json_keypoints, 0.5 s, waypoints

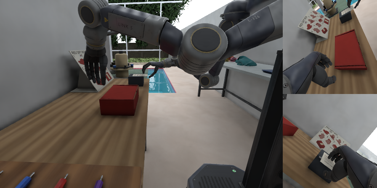R 534 -440 864, 60 11 -79, 78 14 61, 42, tips 15 18 125, 21 75 125, 4 76 125, -13 76 122, -27 78 109. L 670 109 940, -4 8 -100, -50 86 9, 36, tips 15 -21 125, 21 -72 126, 4 -73 126, -12 -73 122, -27 -76 109. Base. Camera 462 631 1064, 10 -94 -32, -99 -10 -1
{"right": {"points": [461.3, -453.9, 958.8, 509.8, -444.3, 845.2, 557.8, -435.8, 883.2], "thumb": [14.9, 18.3, 124.6], "index": [20.8, 74.7, 125.1], "middle": [3.9, 75.7, 125.0], "ring": [-12.5, 75.7, 121.6], "little": [-27.4, 77.8, 109.4]}, "left": {"points": [675.4, 99.3, 1059.8, 656.0, 132.7, 942.8, 684.2, 84.5, 937.8], "thumb": [14.7, -21.3, 124.6], "index": [21.1, -72.3, 125.5], "middle": [4.2, -72.5, 125.7], "ring": [-12.1, -73.3, 122.0], "little": [-27.1, -75.5, 109.0]}, "base": [0.0, 0.0, 0.000]}

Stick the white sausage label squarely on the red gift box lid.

{"right": {"points": [470.5, -453.2, 958.8, 521.5, -443.5, 847.0, 565.0, -435.8, 881.6], "thumb": [14.9, 23.4, 124.6], "index": [20.9, 71.7, 125.1], "middle": [3.9, 71.7, 125.0], "ring": [-12.5, 71.7, 121.6], "little": [-27.3, 74.8, 109.4]}, "left": {"points": [675.4, 99.4, 1059.7, 655.8, 133.0, 942.7, 684.2, 84.4, 937.7], "thumb": [14.8, -21.0, 124.6], "index": [20.9, -72.5, 126.0], "middle": [4.3, -72.7, 125.8], "ring": [-12.2, -73.2, 122.0], "little": [-27.2, -75.6, 109.0]}, "base": [0.0, 0.1, 0.000]}
